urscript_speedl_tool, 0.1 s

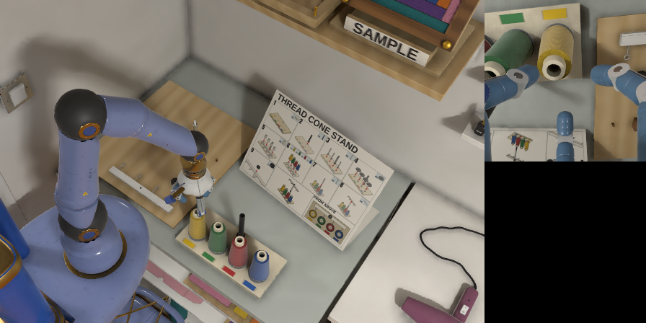R -73 1270 797, 0 100 2, -32 -2 95, 56, tips 0 -36 147, 31 18 147, -31 18 147. Base. Camera 1439, 3 80 59, 100 -4 0

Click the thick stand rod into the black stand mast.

speedl(in_tool([-0.057, 0.217, -0.058, 0.00, 0.02, -0.07]), a=5)
rq_move(155)
set_thumb([0.000, 0.000, 0.000])
set_index([0.000, 0.000, 0.000])
set_middle([0.000, 0.000, 0.000])
set_base([0.000, 0.000, 0.00])
